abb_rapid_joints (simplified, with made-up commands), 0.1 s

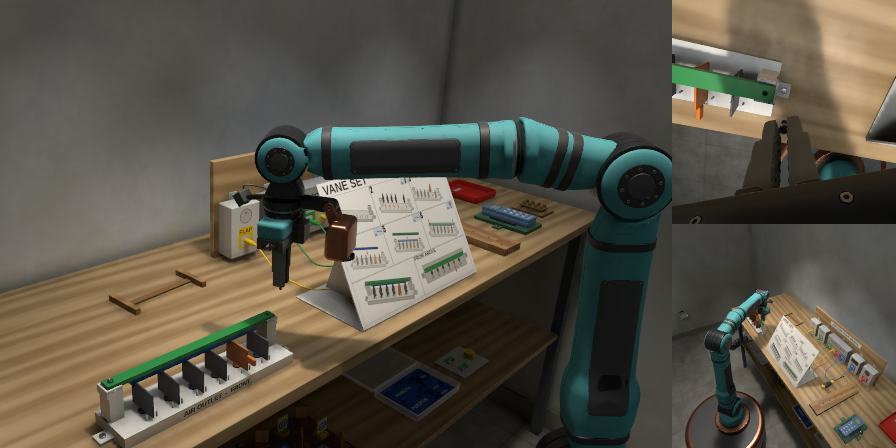R joints -43 -1 97 0 84 -168, 489 397 148, -1 -1 -100, 51 -86 0, 8. Base. Camera -306 1039 649, 67 -65 -36, -67 -74 6
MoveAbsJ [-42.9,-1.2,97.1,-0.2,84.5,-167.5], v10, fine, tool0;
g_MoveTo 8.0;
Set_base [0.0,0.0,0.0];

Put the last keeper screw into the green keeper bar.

MoveAbsJ [-44.1,0.9,97.8,0.1,81.2,-168.9], v300, fine, tool0;
g_MoveTo 0.0;
Set_base [-0.1,-0.1,0.0];
